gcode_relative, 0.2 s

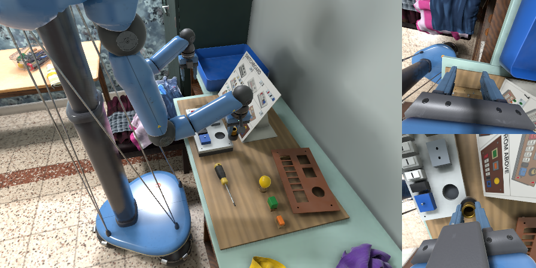R 450 -108 904, 1 21 -98, 100 -1 1, 29. L 349 338 919, 0 0 -100, 100 -1 0, 55. Base. Camera 111 -872 1681, 18 70 -69, 97 -24 0

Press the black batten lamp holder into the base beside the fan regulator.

T1 G91 G1 X-27.4 Y23.0 Z0.4 A0.0 B0.0 C0.0 S0.5
